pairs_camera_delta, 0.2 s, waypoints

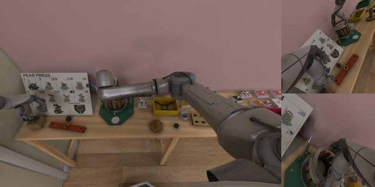R -181 -8 786, 0 67 75, -2 -75 67, 104, tips 8 -20 128, 25 118 131, 6 119 132, -11 117 130. L -529 99 634, 0 67 74, -48 65 -58, 48, tips 13 -18 134, 24 -83 136, 6 -83 135, -11 -84 131. Base. Head -15 48. Camera 1598, 0 -67 -75

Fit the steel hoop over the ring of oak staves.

R: position x=+1 y=-1 z=+2 rotation rx=+0.0 ry=+0.4 rz=-0.4 thumb thumb_x=-6 thumb_y=+26 thumb_z=+5 index index_x=-4 index_y=-20 index_z=+5 middle middle_x=+1 middle_y=-13 middle_z=+2 ring ring_x=+3 ring_y=-10 ring_z=+2 | L: position x=+0 y=+0 z=+0 rotation rx=+0.0 ry=-0.1 rz=+0.0 grip=+1 thumb thumb_x=+0 thumb_y=+0 thumb_z=+0 middle middle_x=+0 middle_y=+0 middle_z=+0 ring ring_x=+0 ring_y=-1 ring_z=+0 | base forward=+0 left=+0 turn_left=+0.0 | head pan=+0.2 tilt=+0.0
